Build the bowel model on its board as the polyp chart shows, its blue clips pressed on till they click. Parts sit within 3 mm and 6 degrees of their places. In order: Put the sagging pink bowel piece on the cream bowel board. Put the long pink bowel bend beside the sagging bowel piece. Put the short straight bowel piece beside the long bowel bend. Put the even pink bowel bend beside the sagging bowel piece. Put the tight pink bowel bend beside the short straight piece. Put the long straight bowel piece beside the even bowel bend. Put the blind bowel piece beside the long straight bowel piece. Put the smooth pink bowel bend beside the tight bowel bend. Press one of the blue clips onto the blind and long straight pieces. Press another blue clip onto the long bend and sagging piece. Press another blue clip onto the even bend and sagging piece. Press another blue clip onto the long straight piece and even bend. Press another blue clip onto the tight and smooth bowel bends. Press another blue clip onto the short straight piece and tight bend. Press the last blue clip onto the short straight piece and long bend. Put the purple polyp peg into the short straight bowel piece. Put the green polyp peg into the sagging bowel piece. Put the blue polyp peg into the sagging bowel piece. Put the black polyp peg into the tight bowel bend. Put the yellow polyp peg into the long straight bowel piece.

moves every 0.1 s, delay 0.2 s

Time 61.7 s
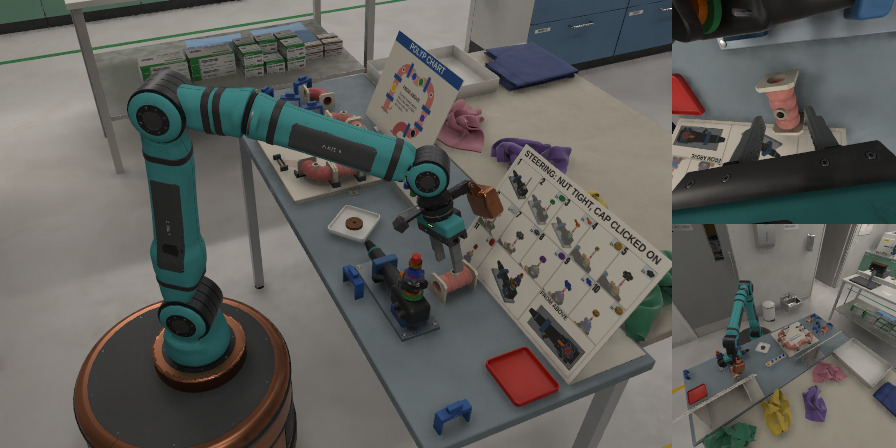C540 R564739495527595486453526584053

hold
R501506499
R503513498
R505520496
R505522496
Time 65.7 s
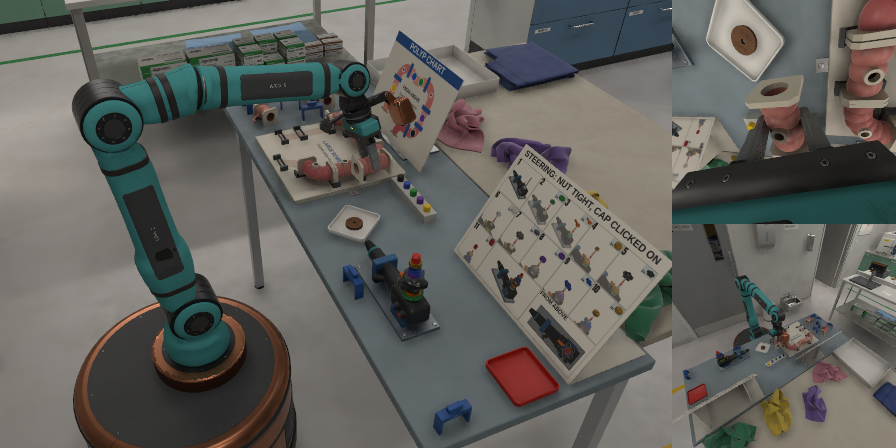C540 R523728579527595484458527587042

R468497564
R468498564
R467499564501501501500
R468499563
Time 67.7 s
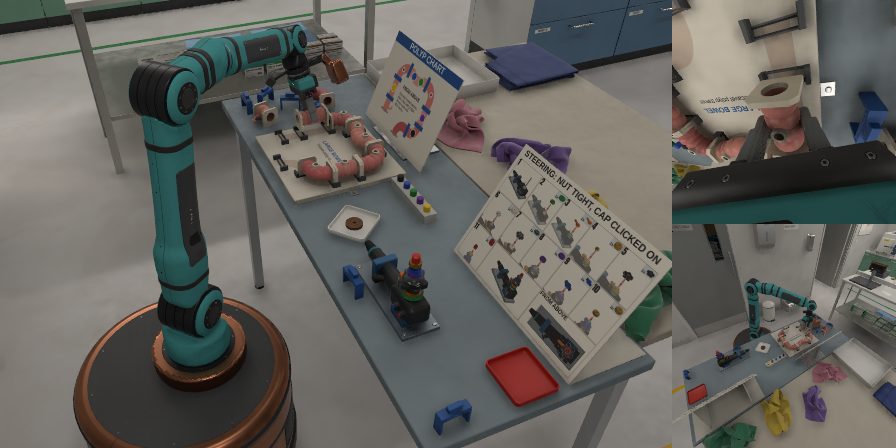C540 R483740658525595483462526589042

R505506501
R506510501
R504512500
R502511499
R500510499
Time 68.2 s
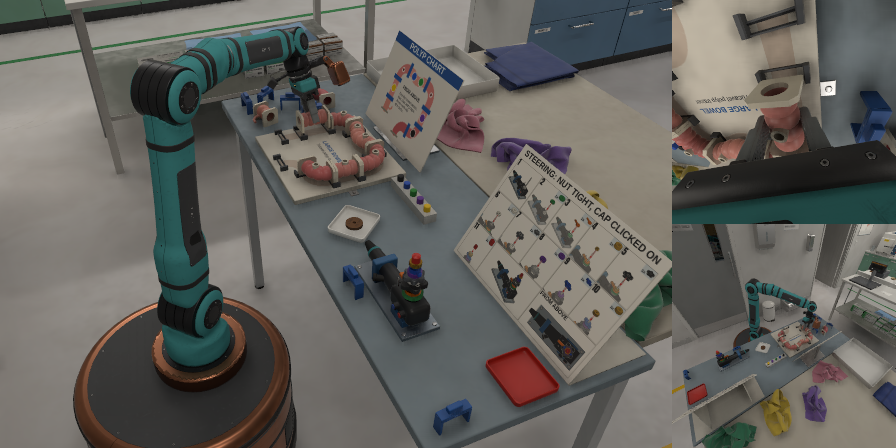C540 R485742658525595483462526589042

R500506499
hold
R500500499
hold
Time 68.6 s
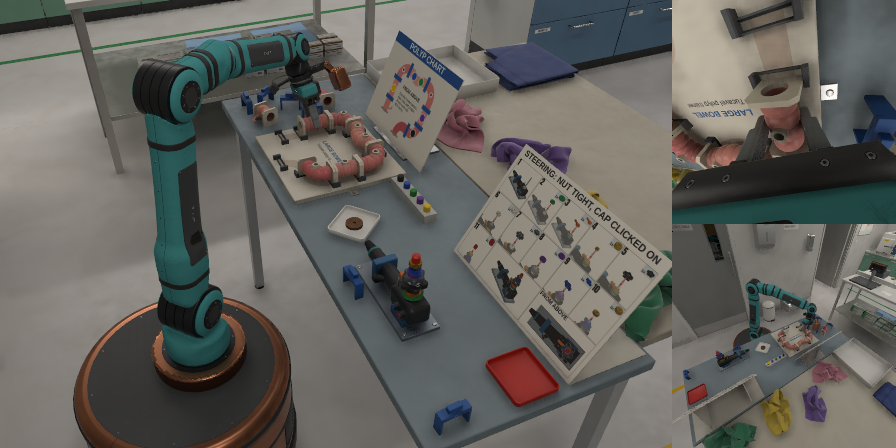C540 R485746658525595483462526589042

hold
R500500499500500500511
hold
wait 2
R498493499
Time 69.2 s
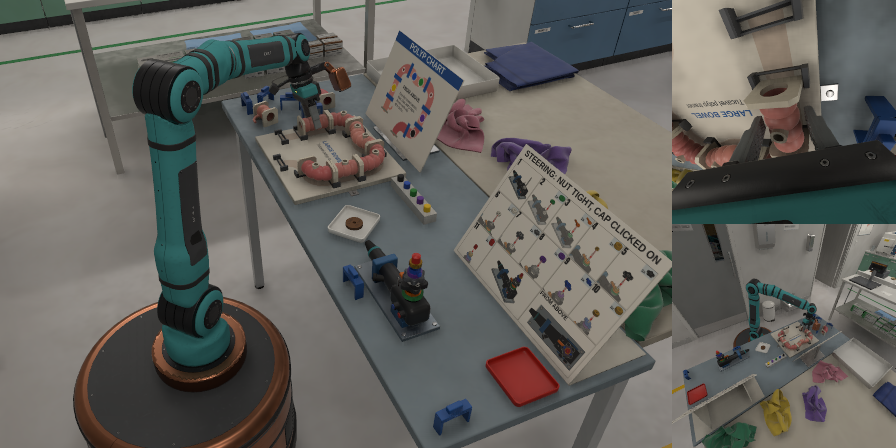C540 R485747658525595483462526589053

R496484501
R492472504500502500500
R488462506501506501500
R480464510502515502500
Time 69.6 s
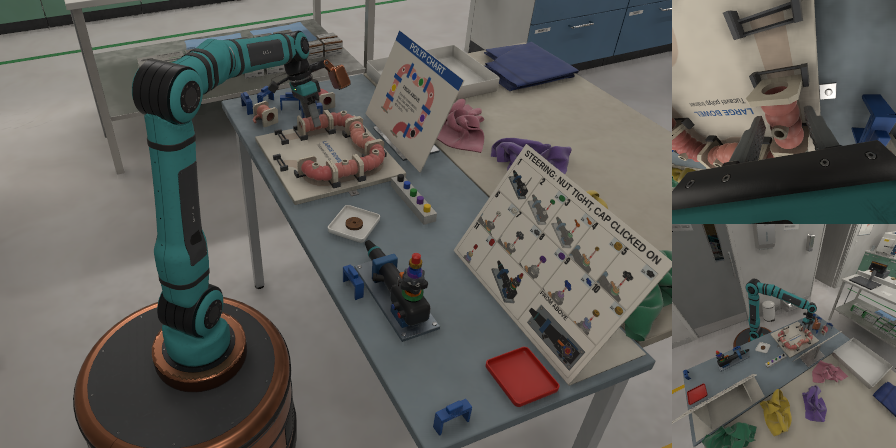C540 R484744659525595483462526589053

R471475514504527504500
R463489518506536506500
R460497520508542506500
R458501521509544506500
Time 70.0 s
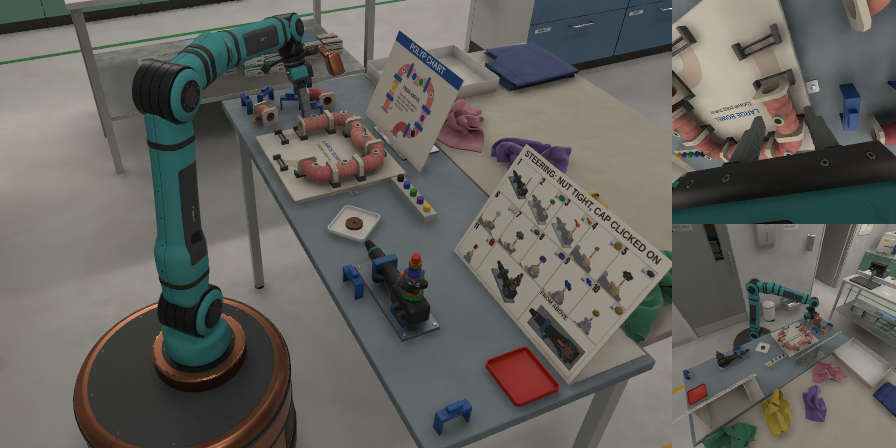C540 R476733663517597481486521597053

R458502521510545505500
R458503522510545504500
R459503522511545502500
R463503522510542501500
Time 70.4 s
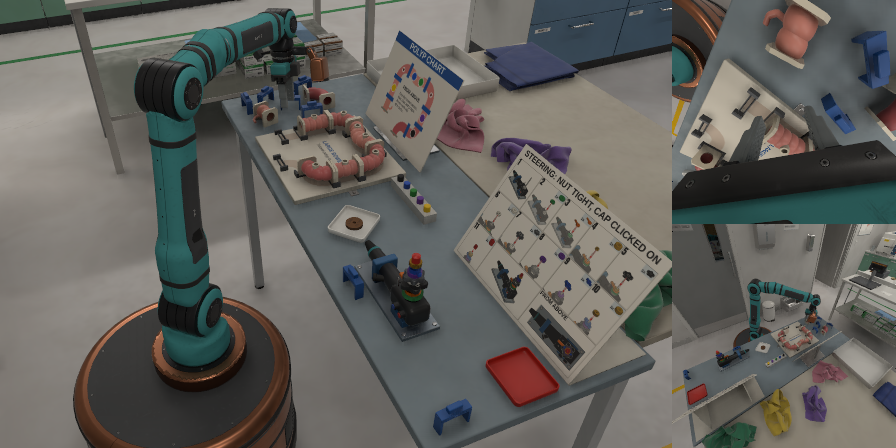C540 R463734670505599486530512595053

R467503519509537500500
R475505515507529500500
R483510510505520499500
R491511505503511500500
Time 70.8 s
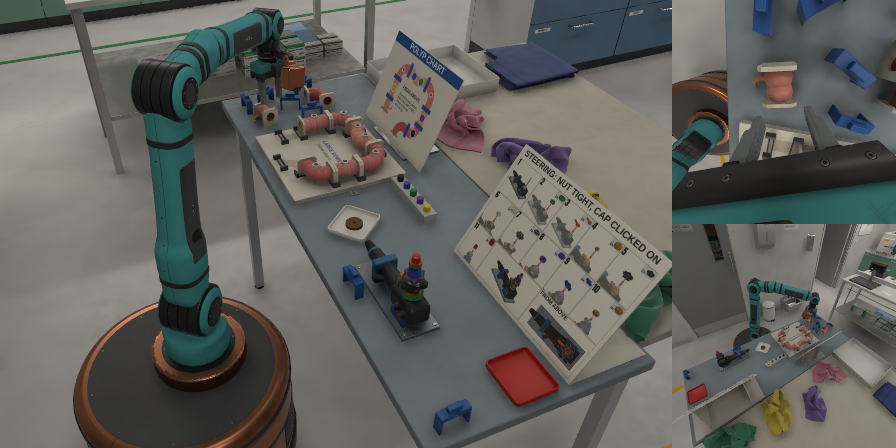C540 R450735678500600497573502568053

hold
hold
hold
hold
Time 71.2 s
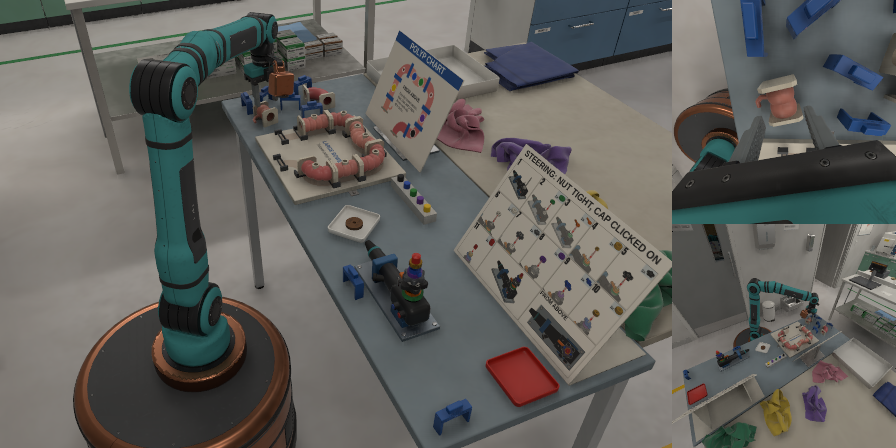C540 R447739680500600500580500560053

hold
hold
R500499498
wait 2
R500506498
R500514498
R500523498
R500527498
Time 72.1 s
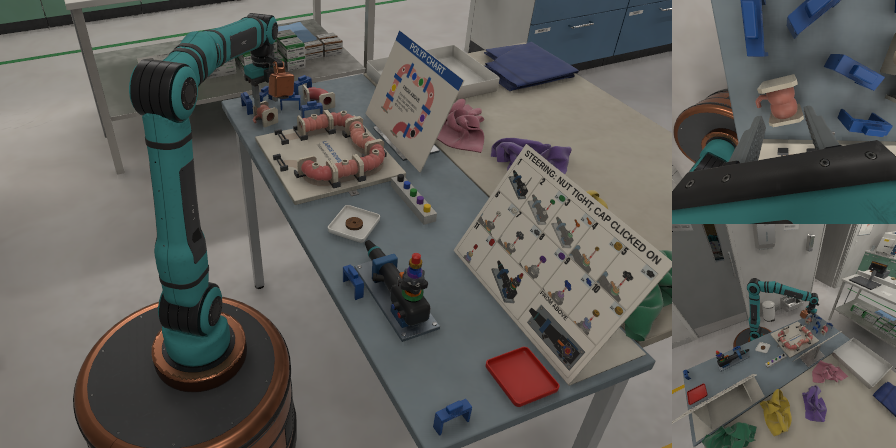C540 R447741679500600500579500561053

R500525499
R500520499
R499512499
hold
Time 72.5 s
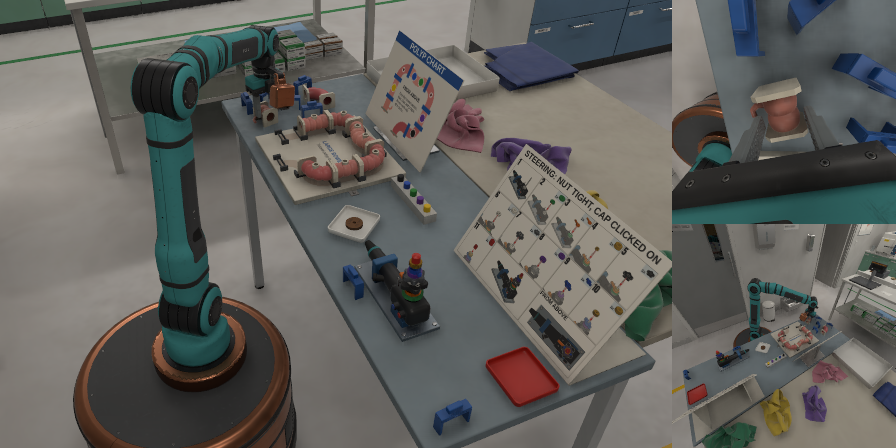C540 R447750679500600500580500561053

hold
hold
R500498498500500500460
R500499498500500500460
R500499499500500500460
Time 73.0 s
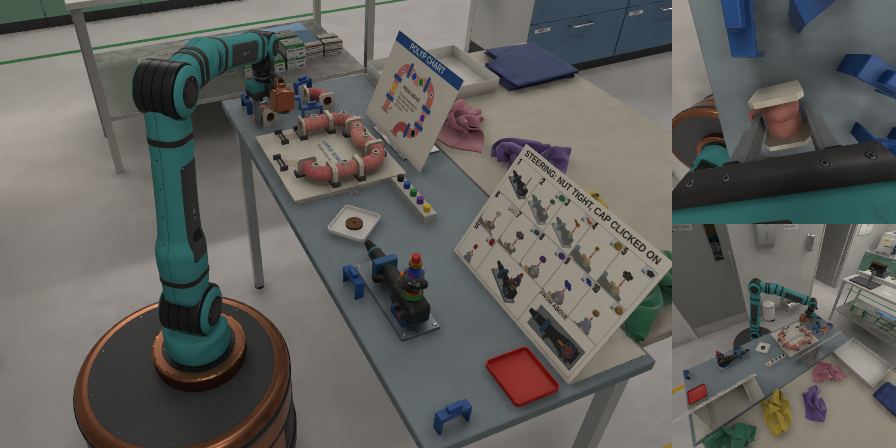C540 R447751679500600500580500561053

R500499499500500500490
R500497499500500500490
R500488499500500500490
R502477497500498500500
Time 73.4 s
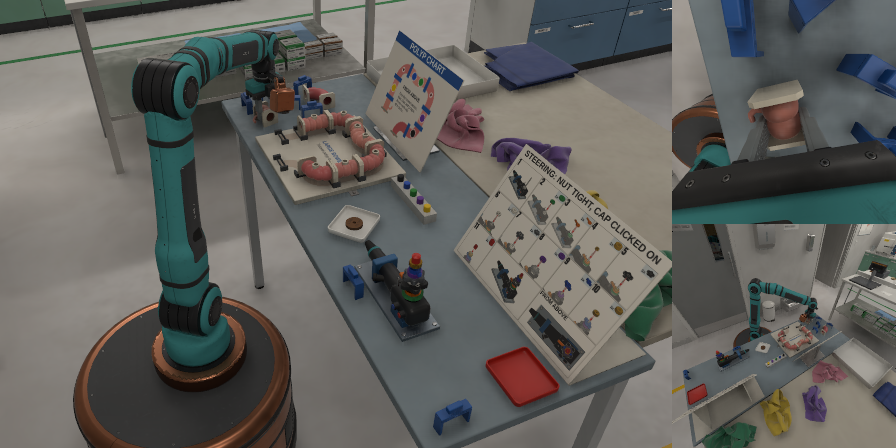C540 R447751679500600500579501561039

R507467490500488500500
R514464480500475500500
R520466471500463500500
R524471465501455500500
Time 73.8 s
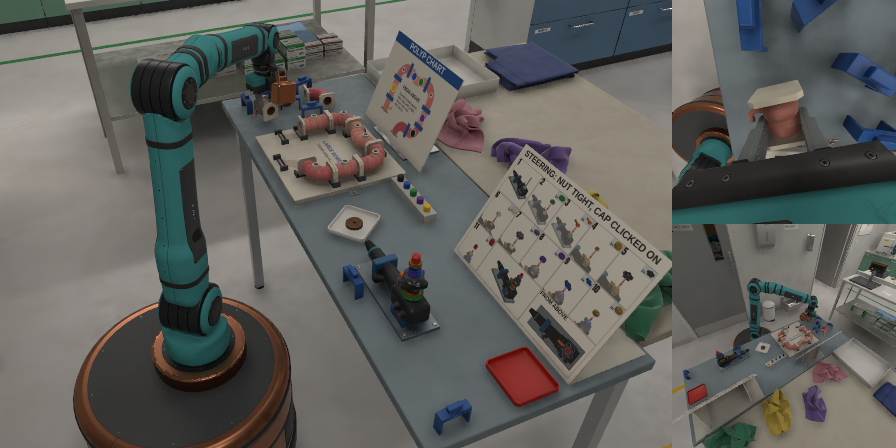C540 R448744678500600500575501566039

R526475462500451500500
R528478461500450500500
R528483461500450499500
R526490462500451499500
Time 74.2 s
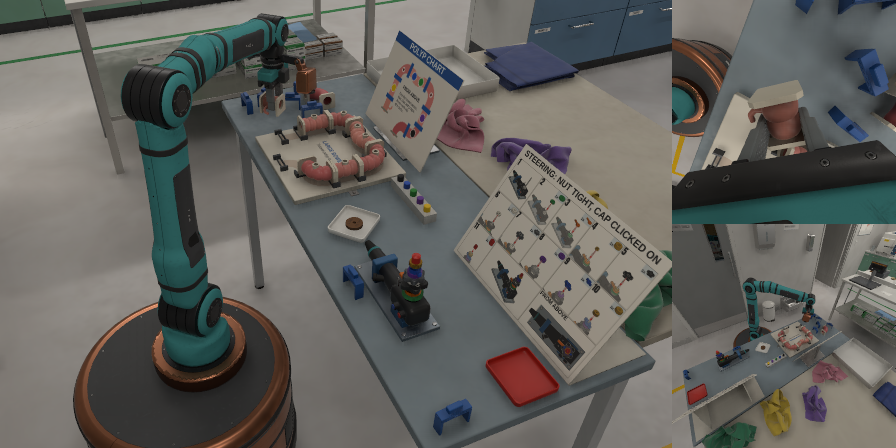C540 R457734666499600500531500595039

R523505467500456499500
R519519473500464500500
R512527482500477500500
R506525490500488500500
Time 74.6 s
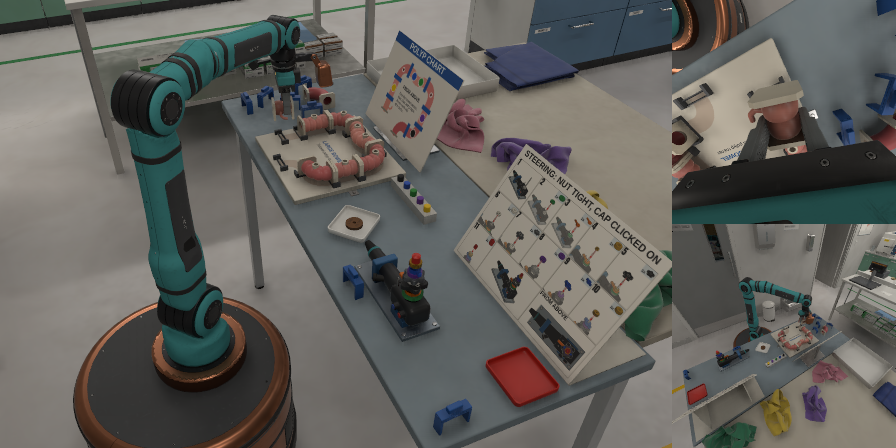C540 R466733655500600500476500597039

R502516496
hold
hold
hold
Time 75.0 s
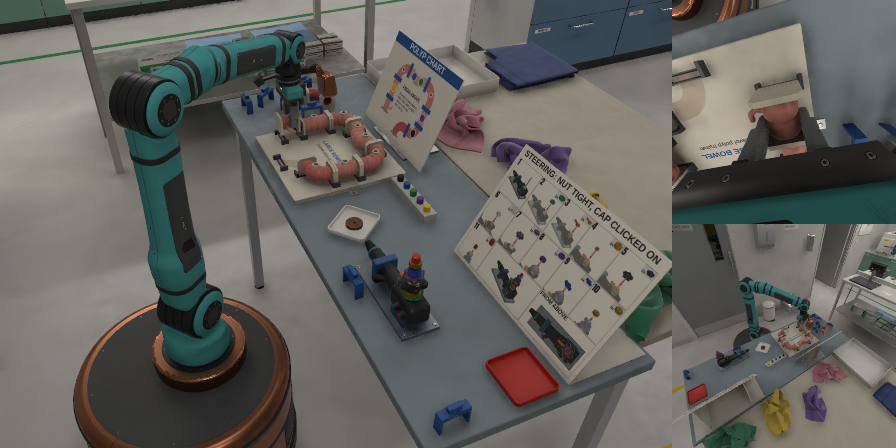C540 R468741651500600500461500592039

hold
R502502500
R505506501
R505510502
R504511501
R501511500
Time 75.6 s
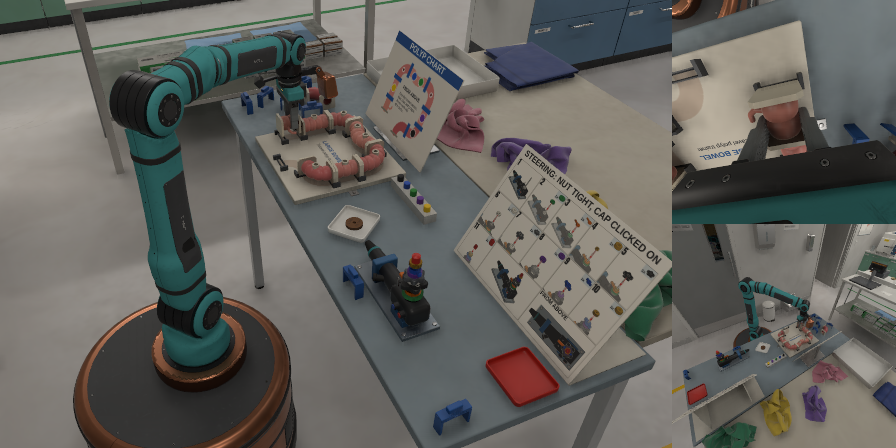C540 R469742652500600500461500592039

R500510499
hold
hold
hold
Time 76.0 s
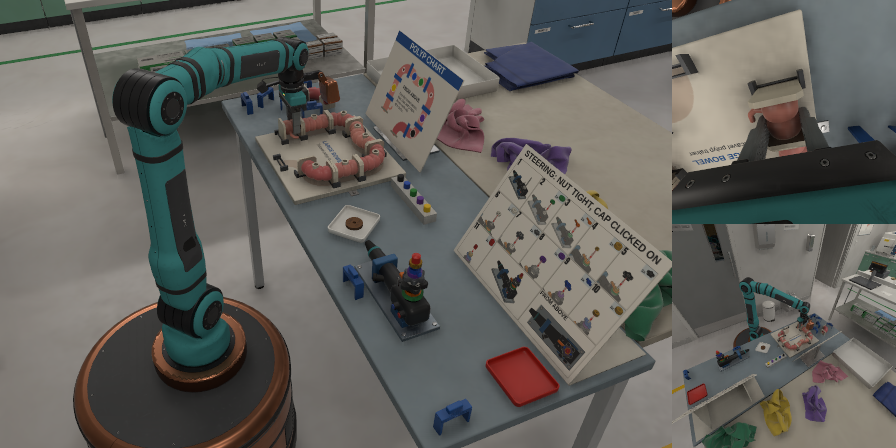C540 R470746652500600500461500592039

R500500499500500500514
hold
hold
hold
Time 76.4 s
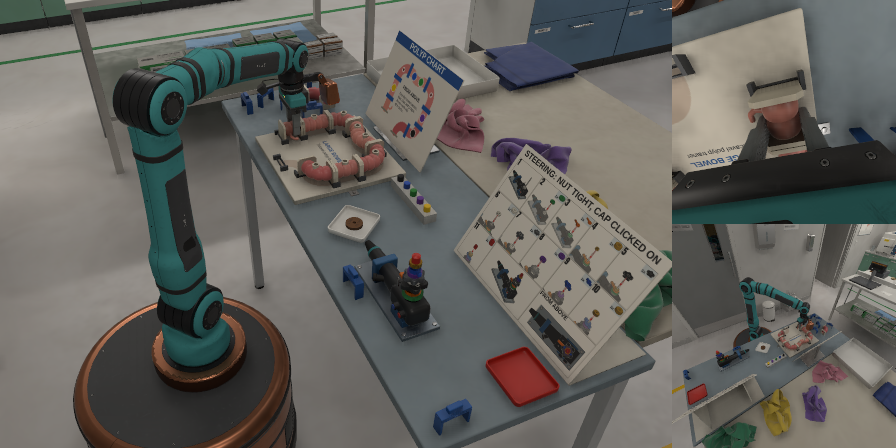C540 R470747652500600500461500592049

R499497499
R499488499
R500476500
R502462506500503500500
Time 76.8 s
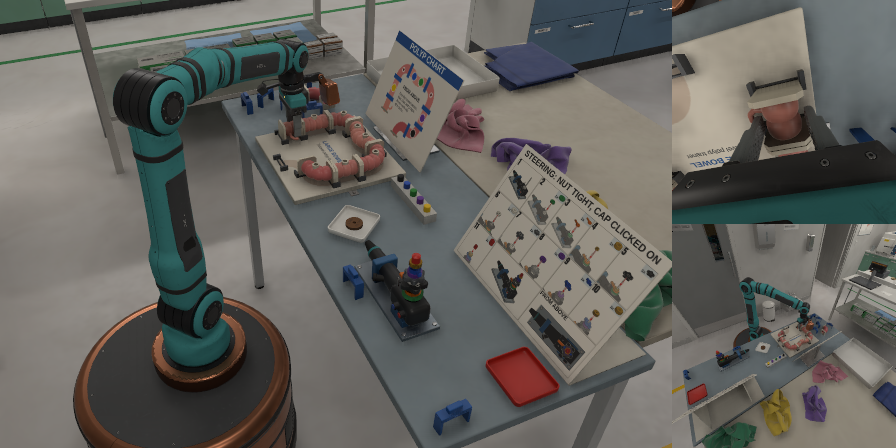C540 R470747652500600500461500592053

R505455515500507500500
R508461528500514500500
R512473538500519500500
R514487545500522500500
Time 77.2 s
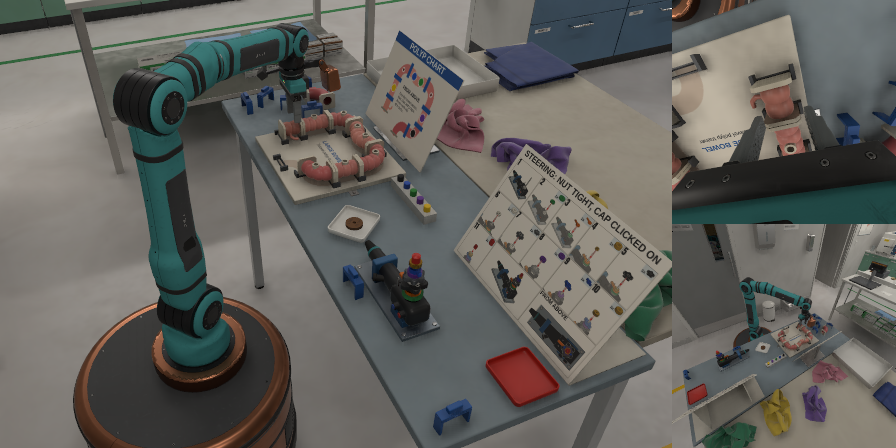C540 R471735655500600500466500594053

R515495547500523500500
R515500547500523500500
R514501546500523500500
R515502547501523500500
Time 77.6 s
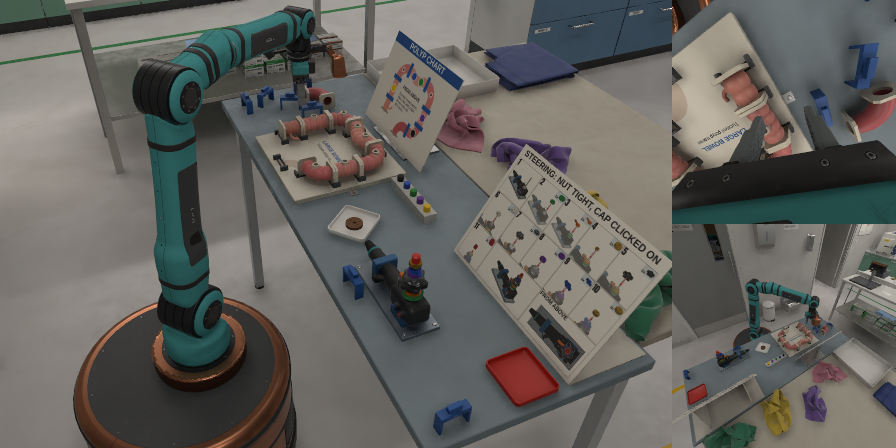C540 R475730670500600499491501600053

R514503547501523500500
R515503547501523500500
R515503546500522500500
R515503546500522500500
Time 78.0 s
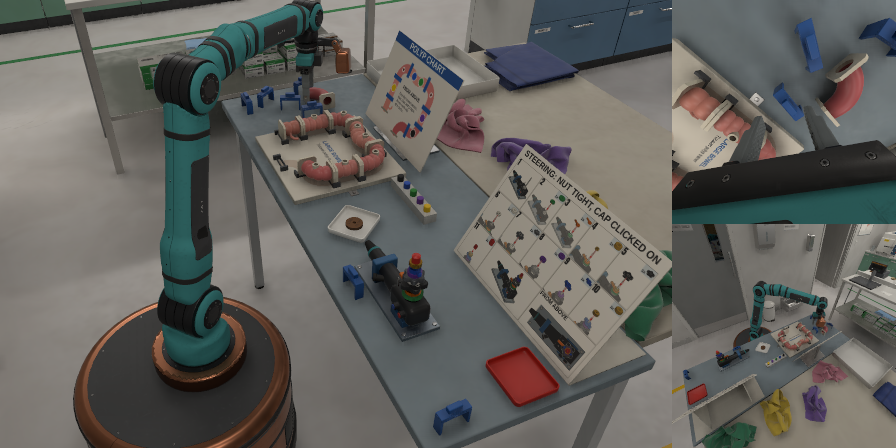C540 R480731687500600500518500598053

R514503545500522500500
R513505543501521500500
R512507538501519500500
R508512525501513500500
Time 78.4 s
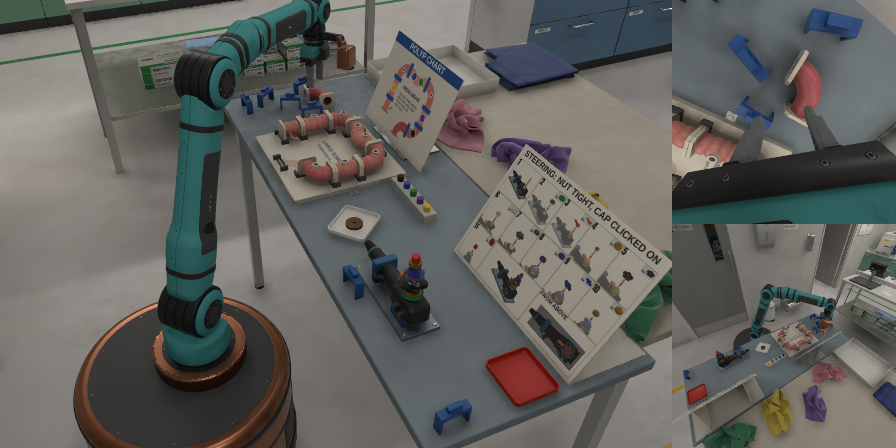C540 R485733703500600499544501590053

R505516513
R501513503
hold
hold
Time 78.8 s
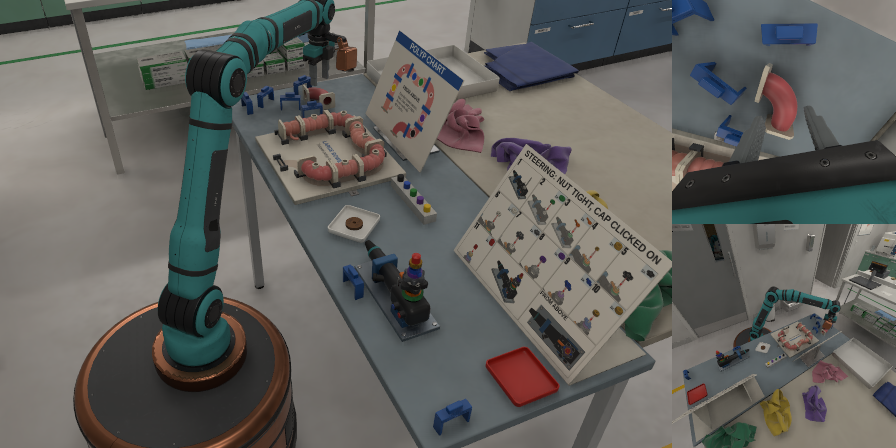C540 R488737712500600500556500583053

hold
R500498499500501500500
hold
hold
hold
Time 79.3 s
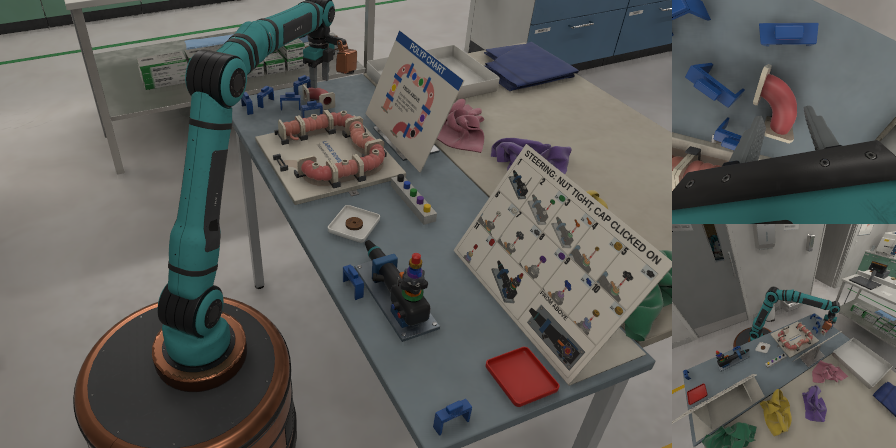C540 R488739712500600500557500582053

R500506498
R500515498
R500524499
R500527499
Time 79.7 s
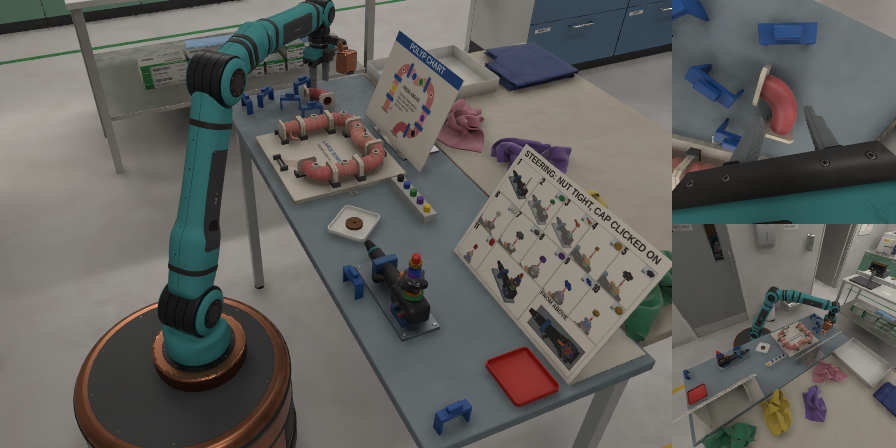C540 R488740712500600500557500582053

R499525499
R499519499
R499511498
R500504499
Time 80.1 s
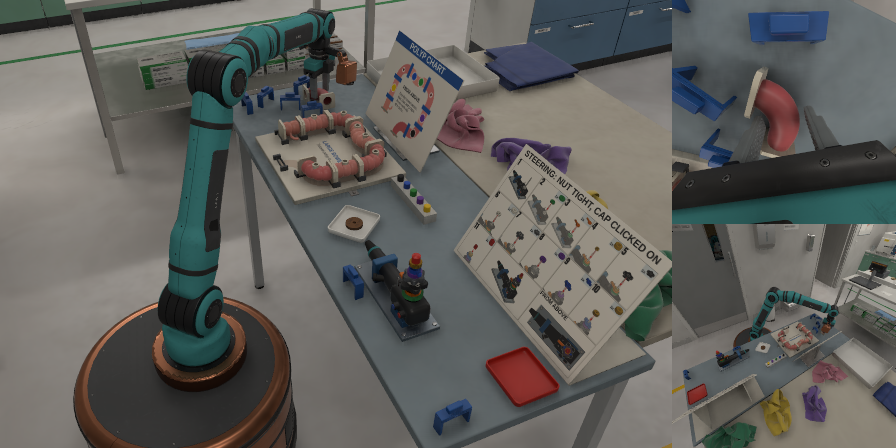C540 R488749712500600500557500582053

hold
hold
hold
R500498498500500500460
R500498498500500500460
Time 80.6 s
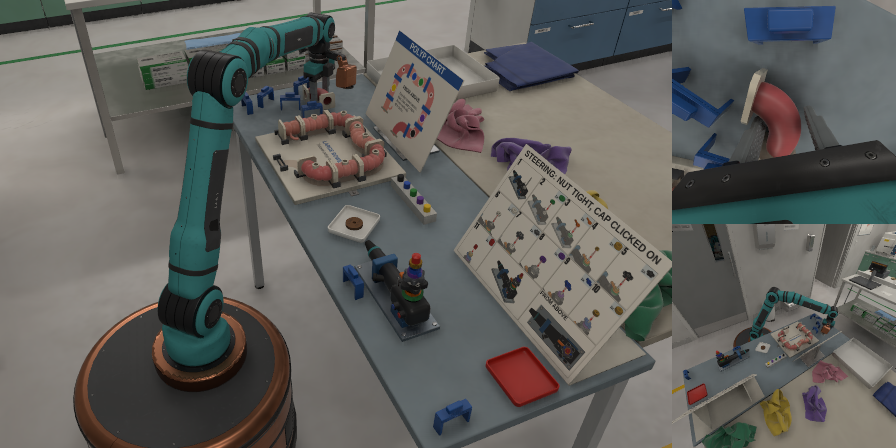C540 R488751712500600500557500582053

R500498499500500500461
hold
R500492499
R500481498
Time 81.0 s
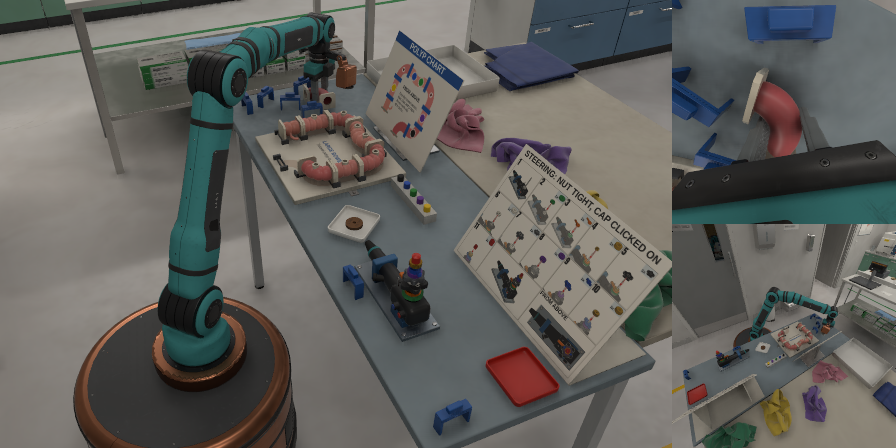C540 R488751712500600500557500582040

R499467493
R498454484
R495451469
R493454454500499500500
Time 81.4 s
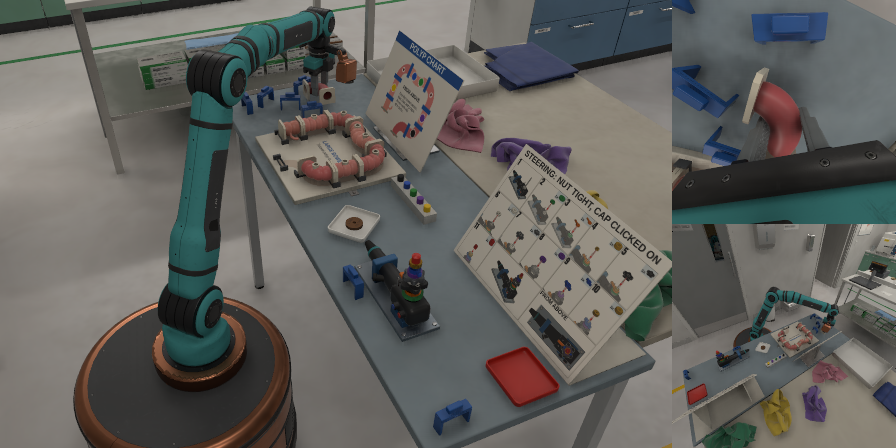C540 R488745711500600500557500582040

R491465442
R490476435
R490485431
R489490430
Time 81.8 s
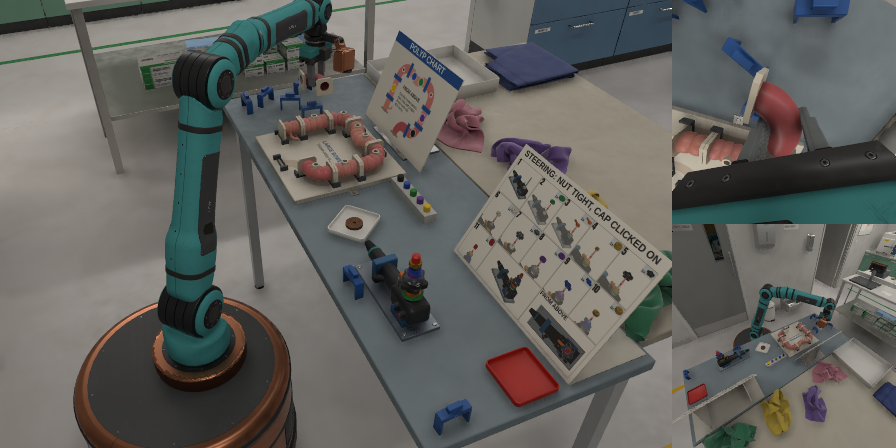C540 R485731696500600500556500583039

R489493429
R489495428
R489497428
R489498428499499500500
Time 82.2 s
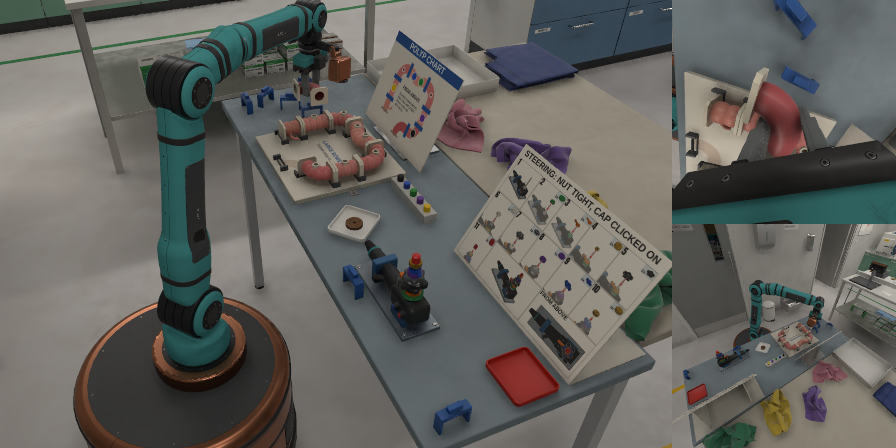C540 R482728669500600500556500583040

R489500429
R489501429
R489506430
R490512431
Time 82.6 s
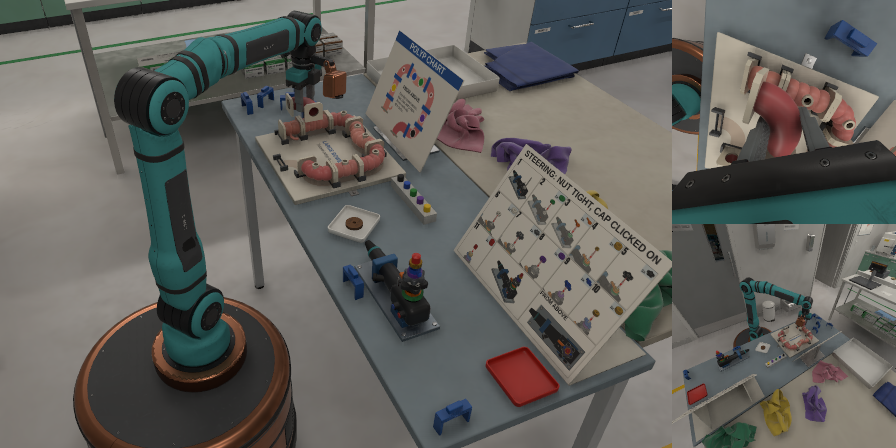C540 R478728648499600500556500583040

R490519436
R491523441500499500500
R492524454
R495524470
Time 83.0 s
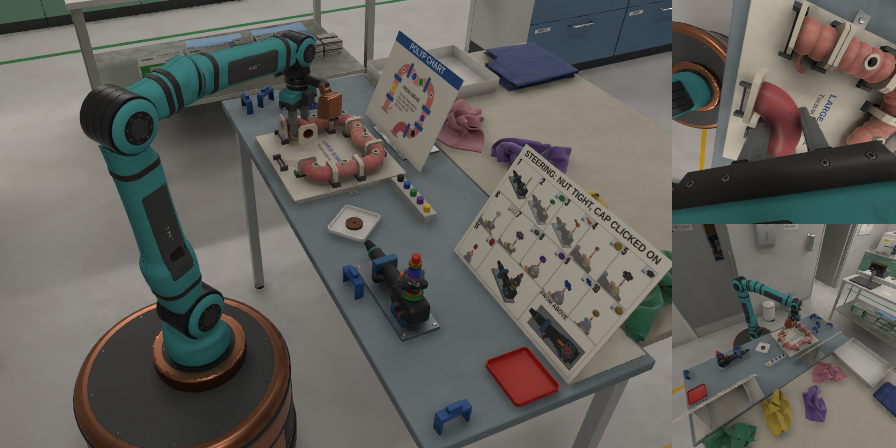C540 R475732625499600500555500583040

R497519485
R499511495
hold
hold
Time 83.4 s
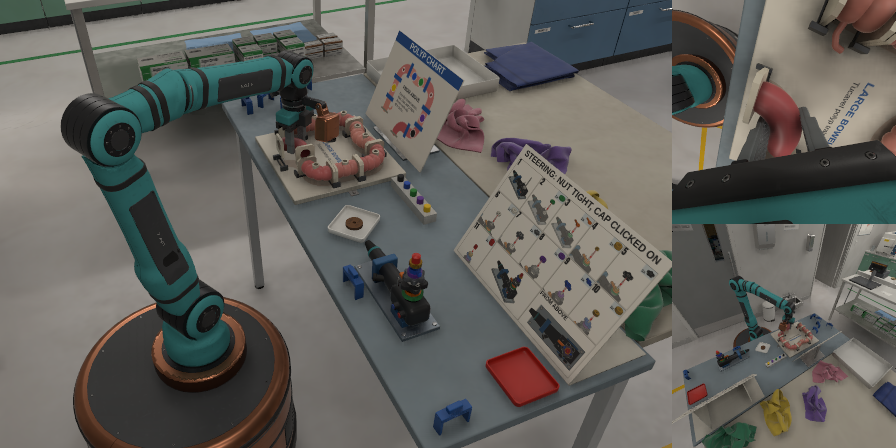C540 R474741615499600500555500584040

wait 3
R499499500
hold
hold
R500502497
R501506494500499499500
R501510493
R501512494
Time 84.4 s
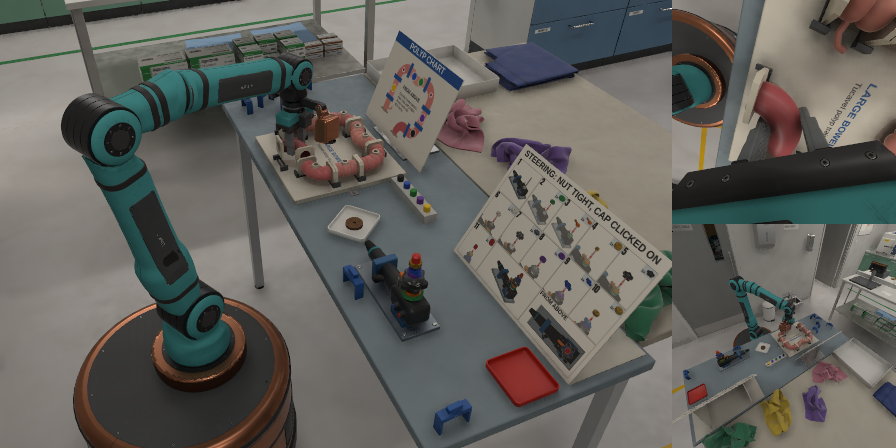C540 R474741615499600500555500584040

R500512497
R500511499
R499508500500500500500
hold
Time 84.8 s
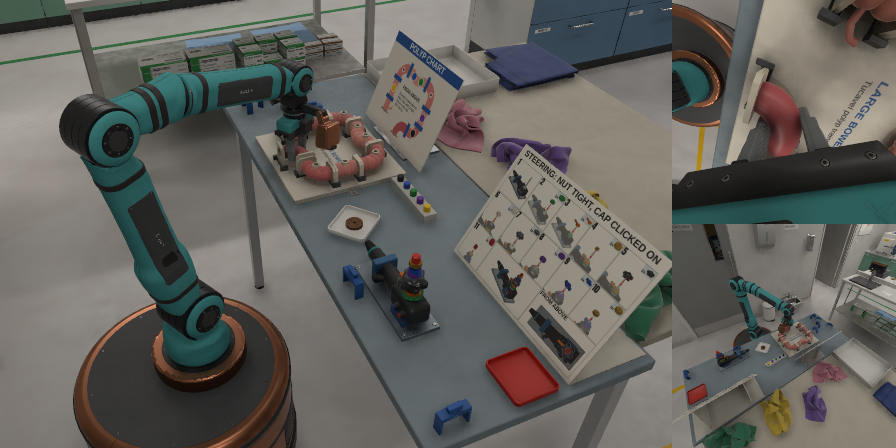C540 R474746613500600500554500584040

hold
R499500499500500500513
hold
hold
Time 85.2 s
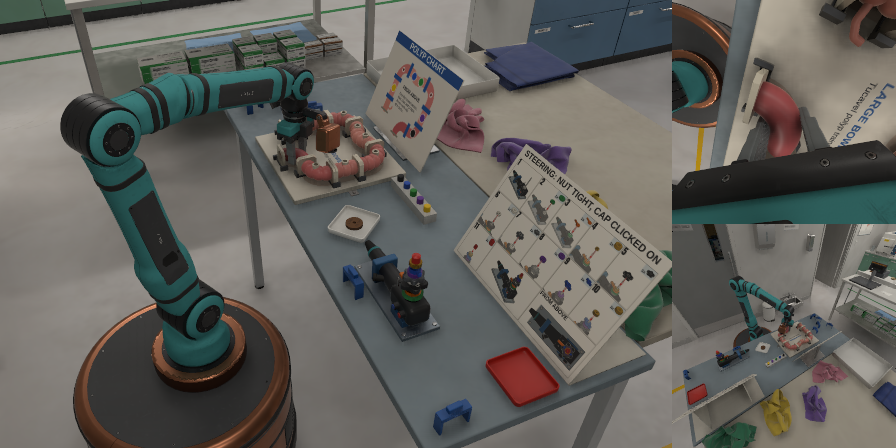C540 R474747613500600500554500584040

hold
R500497500
R500488500
R499476501
R495462507500502500500
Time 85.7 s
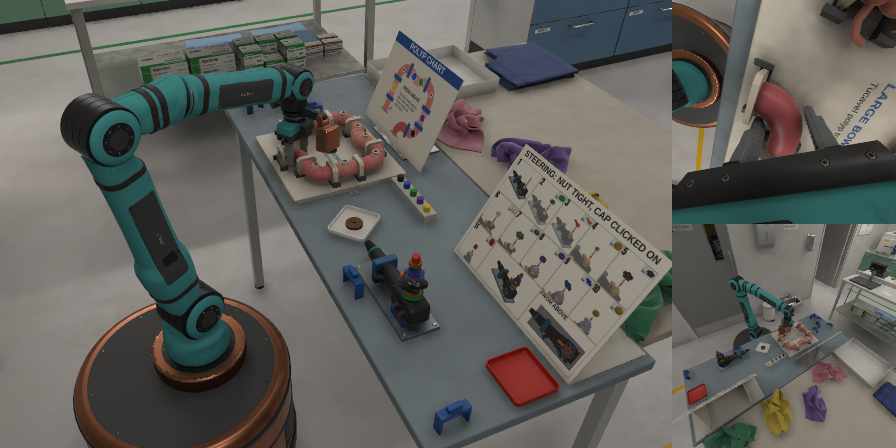C540 R474747613500600500554500584053

R490454516500504500500
R482460533500506500500
R475473547500509500500
R470487557500511500500
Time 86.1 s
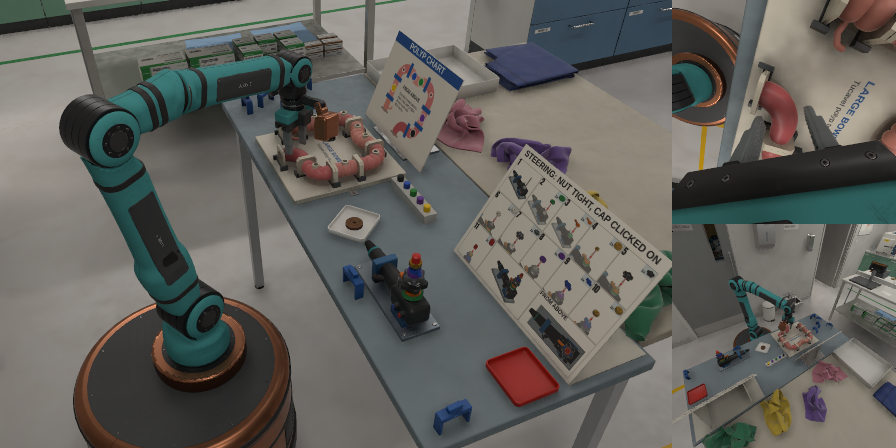C540 R473737616500600500555500583053

R468495560500512500500
R467498561501512500500
R467499562501512501500
R466500562501512501500
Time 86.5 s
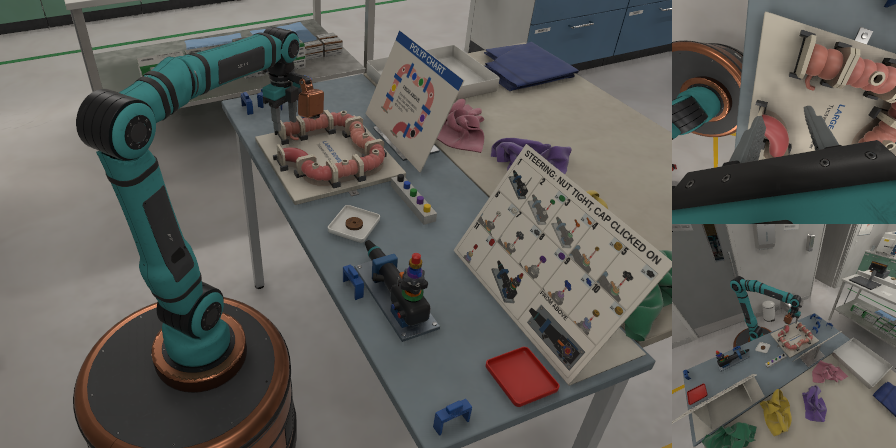C540 R464730633501600499565500576053

R467501562501512501500
R467502562501512501500
R467502562501512501500
R467502562501512501500
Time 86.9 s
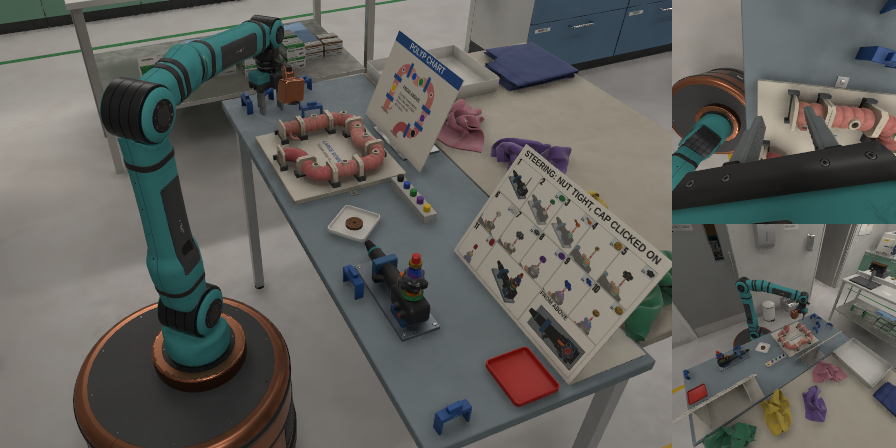C540 R452730657501600500576500565053

R467502562500512500500
R467502561500512500500
R468503561501512500500
R470505556501511501500
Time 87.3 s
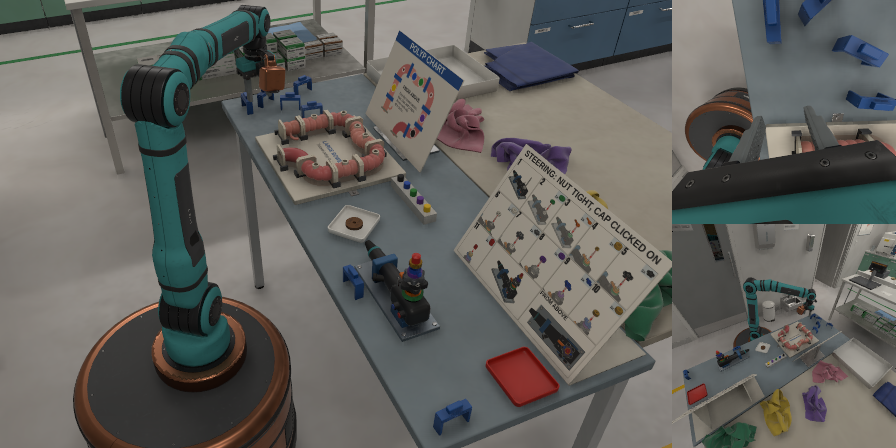C540 R441731678501600499585500553053

R473507550501509501500
R481512534501506501500
R490516518
R496513505
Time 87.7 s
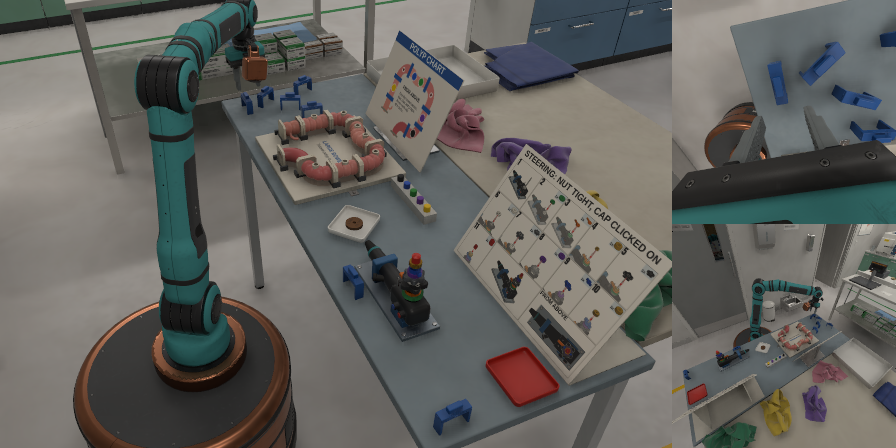C540 R431733695500600499590500543053

R499507500
hold
R500499499500501500500
hold
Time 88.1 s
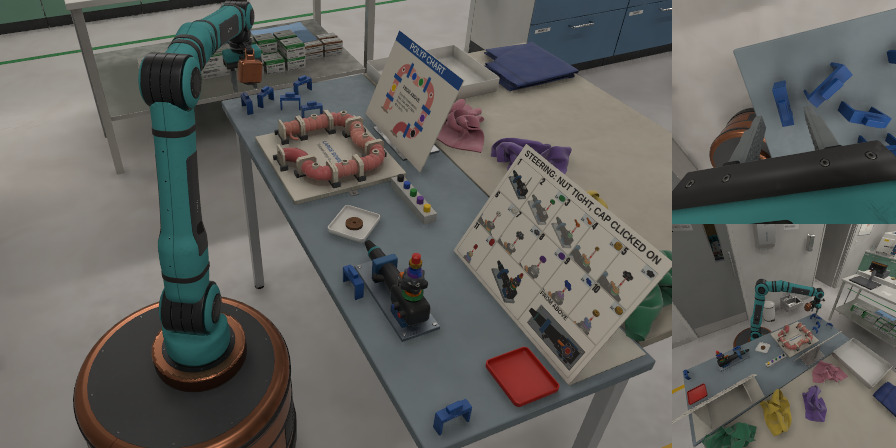C540 R429737700500600500591500541053

hold
hold
hold
hold
R500499498
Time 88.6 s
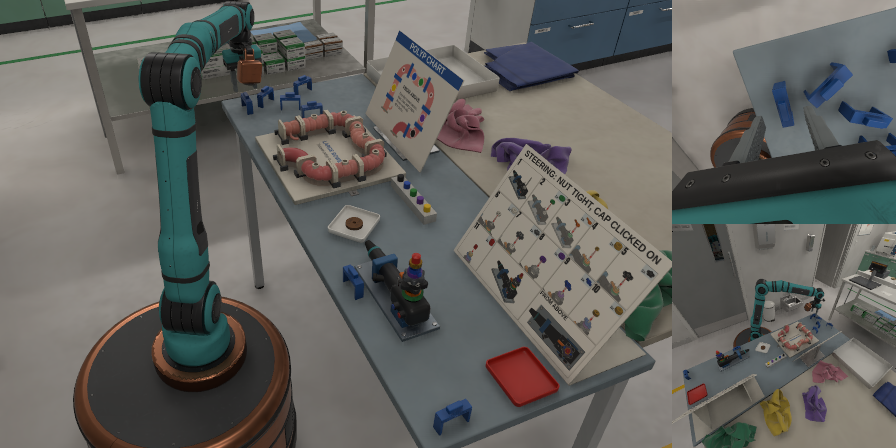C540 R429737700500600500592500540053

hold
R501498498
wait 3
R499506498500500500476
R499513498
R499517498
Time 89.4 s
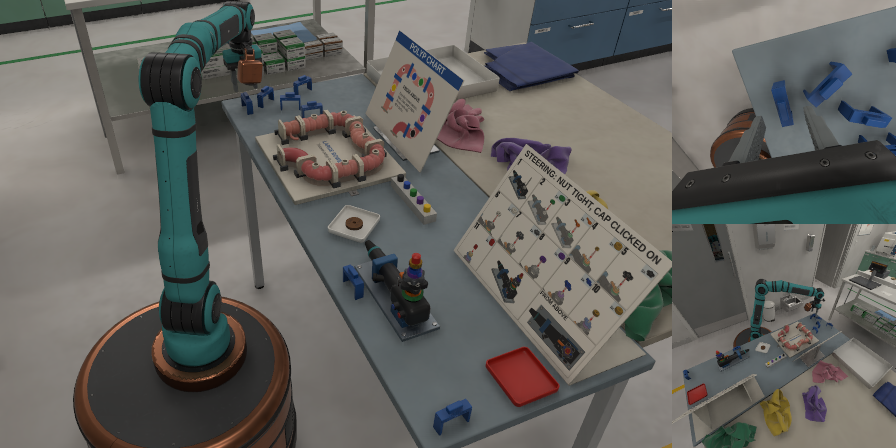C540 R429737700500600500592500540053

R500516499
R500510499
hold
hold
